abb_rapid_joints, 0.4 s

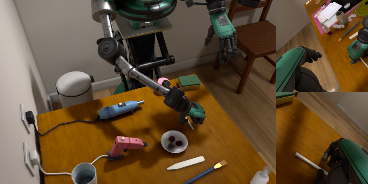R joints 71 13 -58 49 86 -73 -68, 606 -28 14, 1 -1 -100, -1 100 -1, 11, tips 18 28 107, 18 65 107, 6 44 74, -10 40 66, -22 39 60. L joints 96 39 -66 113 60 -98 65, 518 82 284, 0 0 -100, -100 0 0, 96, tips 15 12 123, 21 -106 124, 4 -106 125, -13 -107 122, -28 -104 102. Torso joints 207. Camera 1167 -467 873, -66 24 -71, 35 94 0
T_ROB_R: MoveAbsJ [71.0,13.2,-57.7,48.9,86.3,-72.6,-68.2], vmax, fine, tool0;
T_ROB_R: g_MoveTo 11.1;
T_ROB_R: Set_thumb [17.6,28.1,106.6];
T_ROB_R: Set_index [17.6,64.6,107.2];
T_ROB_R: Set_middle [6.0,43.7,74.3];
T_ROB_R: Set_ring [-10.1,40.4,66.3];
T_ROB_R: Set_little [-21.6,39.1,59.8];
T_ROB_L: MoveAbsJ [96.3,38.8,-66.3,112.6,60.3,-97.7,65.2], vmax, fine, tool0;
T_ROB_L: g_MoveTo 96.0;
T_ROB_L: Set_thumb [15.1,12.0,123.1];
T_ROB_L: Set_index [21.1,-105.7,124.2];
T_ROB_L: Set_middle [4.0,-106.2,125.3];
T_ROB_L: Set_ring [-12.5,-106.9,121.6];
T_ROB_L: Set_little [-28.1,-104.4,102.2];
Set_torso [207.2];

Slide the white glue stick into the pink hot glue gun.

T_ROB_R: MoveAbsJ [70.1,12.2,-57.6,46.8,86.0,-71.4,-70.1], vmax, fine, tool0;
T_ROB_R: g_MoveTo 9.3;
T_ROB_R: Set_thumb [17.2,29.3,106.5];
T_ROB_R: Set_index [17.2,64.7,107.3];
T_ROB_R: Set_middle [6.0,43.7,73.7];
T_ROB_R: Set_ring [-10.0,40.2,66.6];
T_ROB_R: Set_little [-20.9,39.0,59.8];
